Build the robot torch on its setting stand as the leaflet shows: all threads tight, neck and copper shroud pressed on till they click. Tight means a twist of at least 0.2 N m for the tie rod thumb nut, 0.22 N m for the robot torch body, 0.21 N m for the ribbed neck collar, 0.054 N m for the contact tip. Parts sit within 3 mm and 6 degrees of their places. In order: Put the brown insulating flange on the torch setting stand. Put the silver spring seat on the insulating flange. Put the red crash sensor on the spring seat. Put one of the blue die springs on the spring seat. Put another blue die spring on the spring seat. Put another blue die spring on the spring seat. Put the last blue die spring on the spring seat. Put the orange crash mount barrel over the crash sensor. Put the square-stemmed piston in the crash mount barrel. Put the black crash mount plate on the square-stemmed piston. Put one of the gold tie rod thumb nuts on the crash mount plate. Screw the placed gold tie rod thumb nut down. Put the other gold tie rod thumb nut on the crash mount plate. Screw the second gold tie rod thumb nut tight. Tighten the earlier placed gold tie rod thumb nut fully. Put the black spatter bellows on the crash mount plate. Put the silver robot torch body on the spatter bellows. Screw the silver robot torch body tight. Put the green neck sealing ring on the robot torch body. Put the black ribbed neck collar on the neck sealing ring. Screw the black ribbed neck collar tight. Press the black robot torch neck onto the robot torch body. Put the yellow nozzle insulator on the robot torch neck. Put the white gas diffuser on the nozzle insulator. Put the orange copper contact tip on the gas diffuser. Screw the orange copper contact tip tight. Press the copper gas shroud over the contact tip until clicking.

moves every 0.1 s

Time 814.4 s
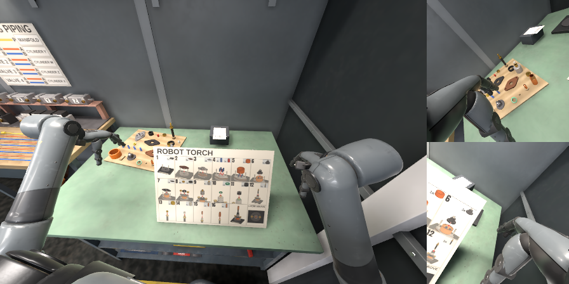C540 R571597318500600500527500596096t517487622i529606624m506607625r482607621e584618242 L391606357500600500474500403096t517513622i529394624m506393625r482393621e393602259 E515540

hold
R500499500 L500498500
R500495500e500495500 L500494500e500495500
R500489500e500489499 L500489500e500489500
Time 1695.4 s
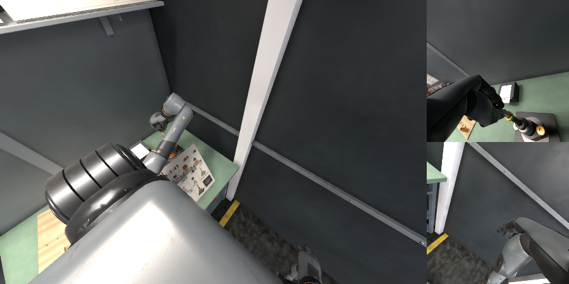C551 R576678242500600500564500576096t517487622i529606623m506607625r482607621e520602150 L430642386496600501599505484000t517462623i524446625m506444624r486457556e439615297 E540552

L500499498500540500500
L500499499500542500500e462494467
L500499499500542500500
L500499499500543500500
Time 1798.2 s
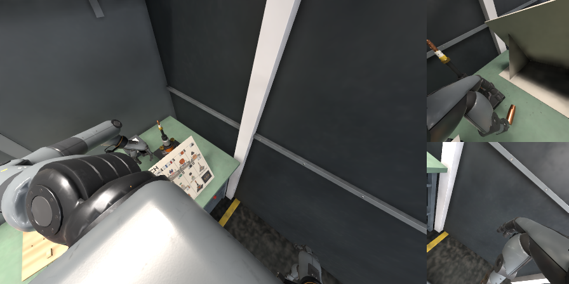C551 R576677242500600500564500576096t517487622i529606623m506607625r482607621e520602150 L408667350509596474415494448024t517482624i526428625m506456575r487460567e391574279 E540552

L505511500495483497500t500496499i500505499m500500499r500500499
L505512501495483497500t500498500i500501500m500501500r500500501
L506513501495482497500t500496500i500503500m500501500r500500499
L505513500496482497500t499499500i500498500m500500501r500500501
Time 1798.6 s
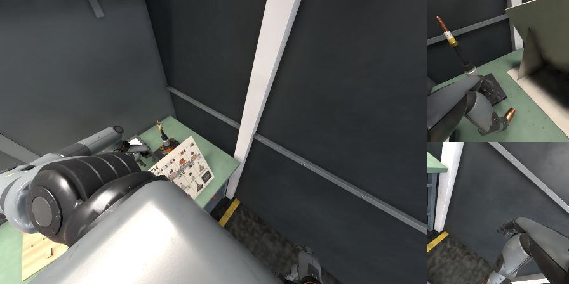C551 R576677242500600500564500576096t517487622i529606623m506607625r482607621e520602150 L411673350521593470431492428019t517479623i526430625m506457575r487460566e392577277 E540552

L505513499496483497500i500498500
L505513499496483496500t500501500
L505513500496482496500e502505495
L503513499498482497500e501503493
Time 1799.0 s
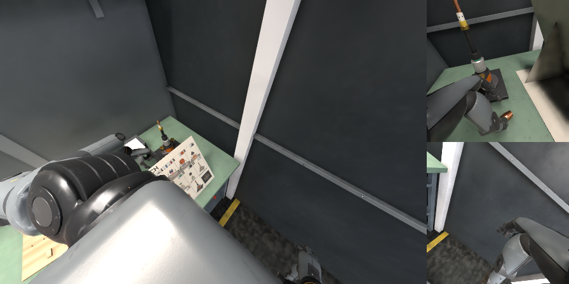C551 R576677242500600500564500576096t517487622i529606623m506607625r482607621e520602150 L414678351534590472453490413021t517479623i526428625m506456575r487460567e393580274 E540552

L501514498499482498500
L500514498500483499500
L500513498501483500500
L499512498501483500500
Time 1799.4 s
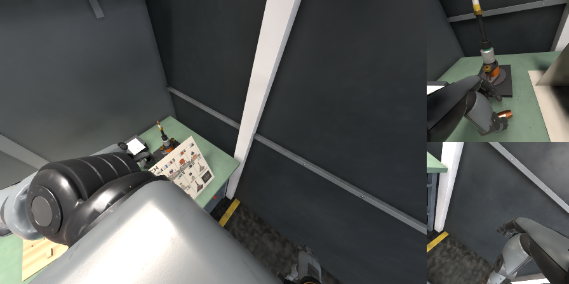C551 R576677242500600500564500576096t517487622i529606623m506607625r482607621e520602150 L414684350541589482477491403021t517479623i526428625m506456575r487460567e394582270 E540552

L499512498500485500500
L500510498500489500500
L500506499500492500500
L500503500
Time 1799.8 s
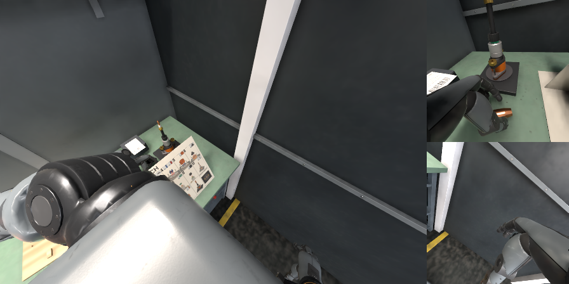C551 R576677242500600500564500576096t517487622i529606623m506607625r482607621e520602150 L414688350544589488492490401021t517479623i526428625m506456575r487460567e394582268 E540552

L500501500500499501500
hold
hold
L498504500
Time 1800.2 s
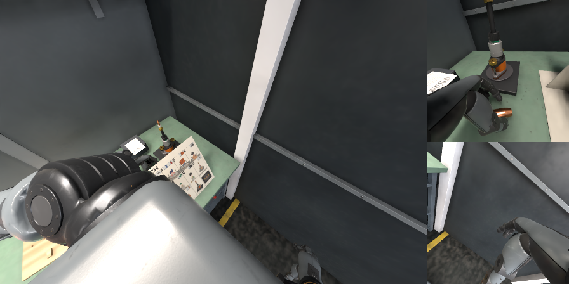C551 R576677242500600500564500576096t517487622i529606623m506607625r482607621e520602150 L414689350543589488493490401021t517479623i526428625m506456575r487460567e393582268 E540552

L496508501500499500500
L496509501
L497507500
L498506499
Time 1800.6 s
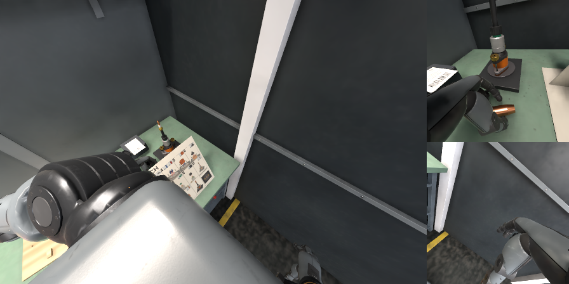C551 R576677242500600500564500576096t517487622i529606623m506607625r482607621e520602150 L412692350544589488494490401021t517479623i526428625m506456575r487460567e395585268 E540552

L500504500
hold
hold
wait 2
L500501500
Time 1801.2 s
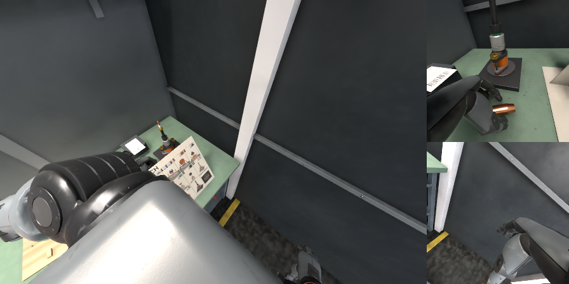C551 R576677242500600500564500576096t517487622i529606623m506607625r482607621e520602150 L412693350544589488494490401021t517479623i526428625m506456575r487460567e396586268 E540552

L500502500
L500503500
L500503500
L500502500
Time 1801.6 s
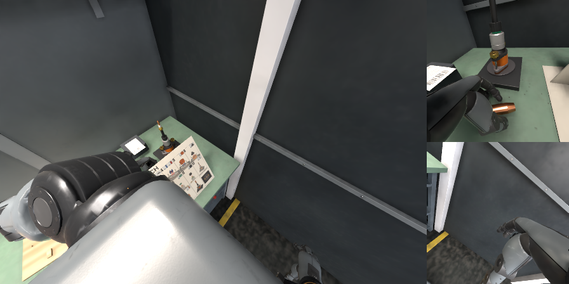C551 R576677242500600500564500576096t517487622i529606623m506607625r482607621e520602150 L412694350544589488494490401021t517479623i526428625m506456575r487460567e396588269 E540552

L500502500
L500502499
L500500500
L500500500
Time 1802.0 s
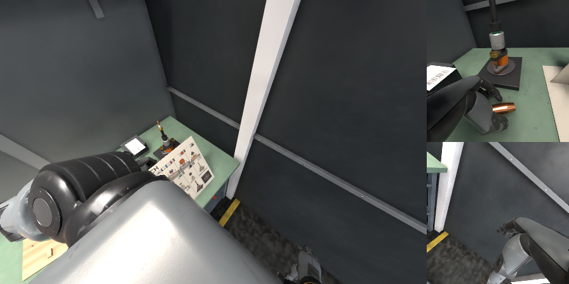C551 R576677242500600500564500576096t517487622i529606623m506607625r482607621e520602150 L412694350544589489494490401021t517479623i526428625m506456575r487460567e397588269 E540552

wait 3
Li500499501
Lt500496500i500503500
L500500500t500495500i500505500
L500500499i500506500
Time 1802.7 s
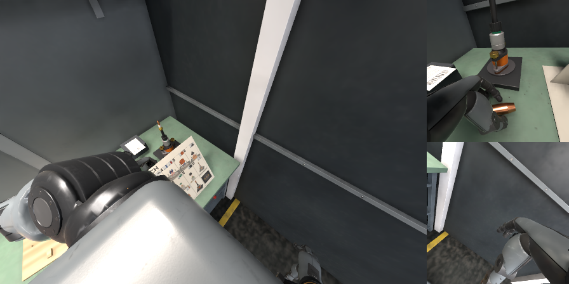C551 R576677242500600500564500576096t517487622i529606623m506607625r482607621e520602150 L412694350544589489494490401017t517476623i526430625m506456575r487460567e397588269 E540552

Lt500496500i500505500
L500499500t500497500i500505500
Lt500496500i500505500
Li500505500
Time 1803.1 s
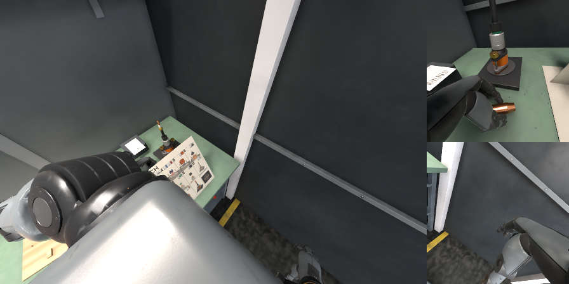C551 R576677242500600500564500576096t517487622i529606623m506607625r482607621e520602150 L412694350544589489494490401010t517473624i525436625m506456575r487460567e396587268 E540552

Lt500501500i500501500
Lt500497499i500505498m500500499r500500499
Lt500494498i499507497m500500497r500500497
hold
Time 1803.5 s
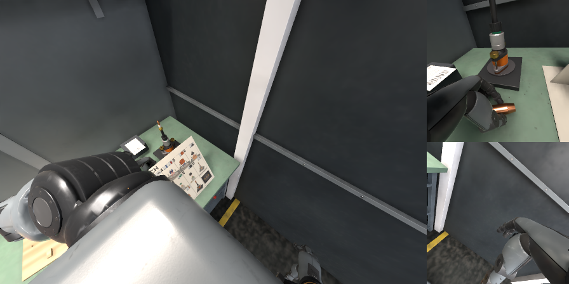C551 R576677242500600500564500576096t517487622i529606623m506607625r482607621e520602150 L412694350544589488494490401009t516472623i525438625m506456574r487460566e396587268 E540552

Lt501493499m500500497r500500497
Lm500500497r500500497
Lm500500497r500500497
Lm500500497r500500497
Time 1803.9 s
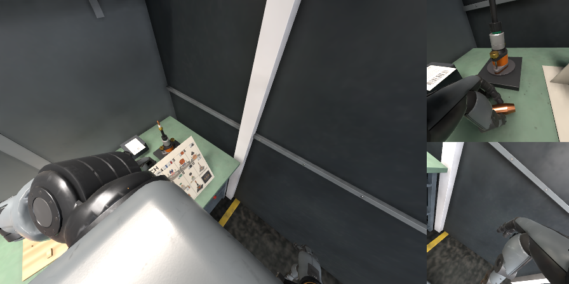C551 R576677242500600500564500576096t517487622i529606623m506607625r482607621e520602150 L412694350544589488494490401008t516472623i525438624m506456570r487460562e396587268 E540552

L499500499500502500500
L497498497500507500500m500500497r500499498
L496497496500512500500
L494497495500517500500
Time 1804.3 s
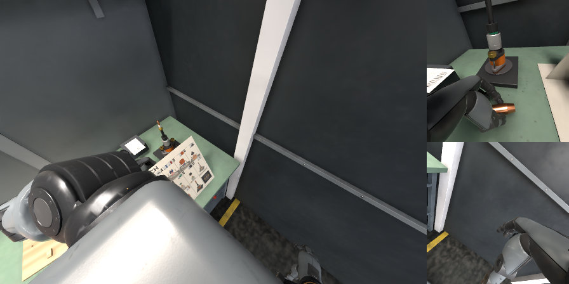C551 R576677242500600500564500576096t517487622i529606623m506607625r482607621e520602150 L411693349542589484484490402008t516472623i525438624m506456567r487459559e397589269 E540552

L493498493500520500500t502494499m500499498r500499498
L493498492500520500500
L493498493500520501500
L493499493500521501500
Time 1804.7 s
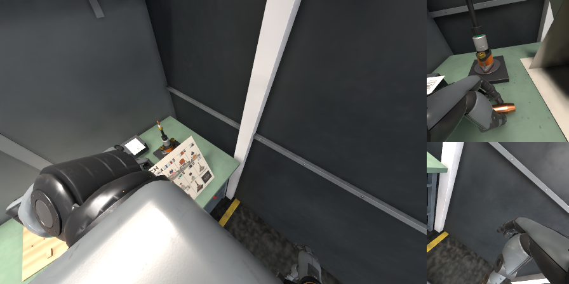C551 R576677242500600500564500576096t517487622i529606623m506607625r482607621e520602150 L408693345535590473455491411009t516472624i525438624m506455565r487458558e399591274 E540552

L493499493500521500500
L494499492500520500500
L494499492500520501500
L494499492500520501500
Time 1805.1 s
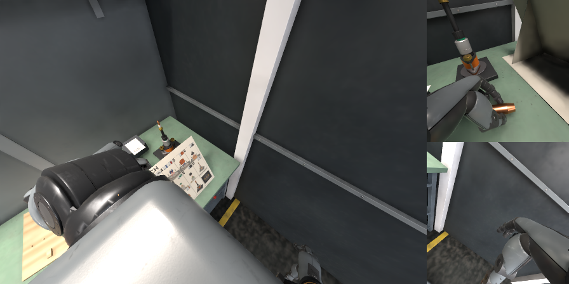C551 R576677242500600500564500576096t517487622i529606623m506607625r482607621e520602150 L404693341524590465430491429009t517472624i525438624m506455565r487458557e401592281 E540552

L494500491500520500500
L494500491500520500500
L494500492500520501500
L494500491500521501500
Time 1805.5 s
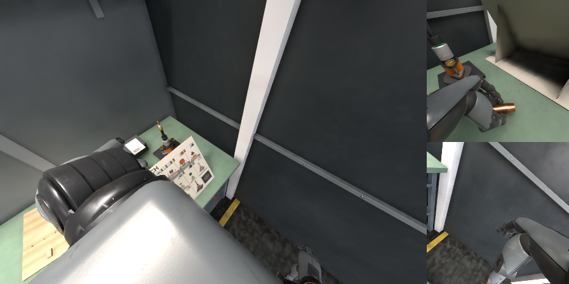C551 R576677242500600500564500576096t517487622i529606623m506607625r482607621e520602150 L401693337512591460412491454009t517472624i525438624m506455565r487458557e404593288 E540552

L494499491501521500500
L494500491501520500500
L494501491500520500500
L495501491500519500500e502497509
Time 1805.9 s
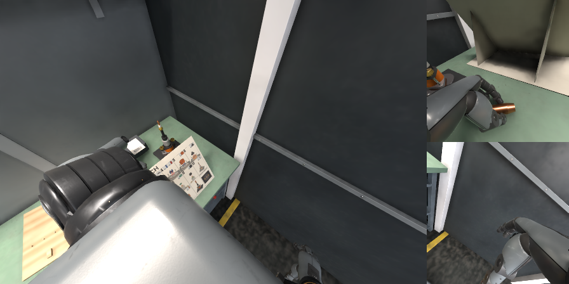C551 R576677242500600500564500576096t517487622i529606623m506607625r482607621e520602150 L398693333499591459402492483009t517472624i525438624m506455565r487458557e406593292 E540552

L496500492500516501500
L496501494500512501500
L497501495500508500500
L499500498500504500500
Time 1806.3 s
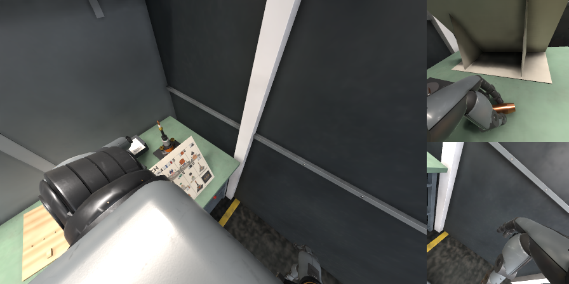C551 R576677242500600500564500576096t517487622i529606623m506607625r482607621e520602150 L396694330491591461400491502009t517472624i525438624m506455565r487458557e405592294 E540552

hold
hold
Lt502496499i500504499
L500500500t500499500i500501500
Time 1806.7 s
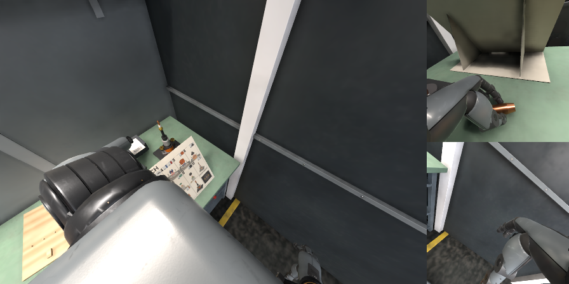C551 R576677242500600500564500576096t517487622i529606623m506607625r482607621e520602150 L396694330490591461400491504009t517472624i525438624m506455565r487458557e405592294 E540552

Lt500501500i500499500
Lt500501500i500499500
Lt500502500i500498500
Lt500503500i500497500
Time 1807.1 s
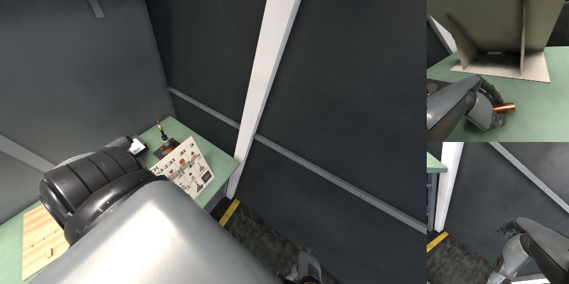C551 R576677242500600500564500576096t517487622i529606623m506607625r482607621e520602150 L396694330491591461400491503012t517474624i525436625m506455565r487458557e406592294 E540552

Lt500506500i501493500m500501502r500501502
Lm500501505r500501505
Li500495500m500501507r500501505
Lm500500506r500501506
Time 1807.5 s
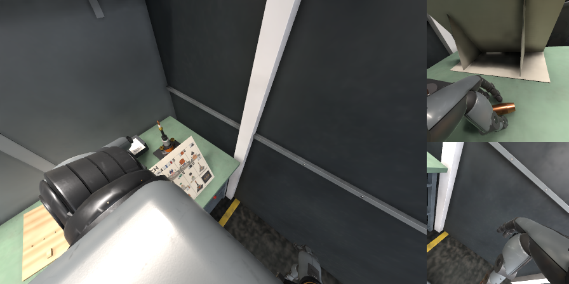C551 R576677242500600500564500576096t517487622i529606623m506607625r482607621e520602150 L396694330491591461400491503020t517479624i526429625m506456570r487459562e406592294 E540552

Lm500500505
Lr500500503
hold
Lr500500501
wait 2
